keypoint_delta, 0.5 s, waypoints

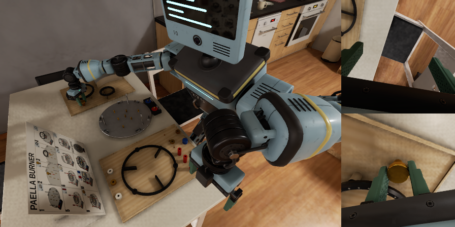R -597 778 922, -1 100 -1, -37 -1 -93, 32. L 93 461 206, 0 100 0, 62 0 -79, 110. Base. Camera 815, -1 70 72, 100 1 0

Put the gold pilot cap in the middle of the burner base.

R514444495488499470512500530
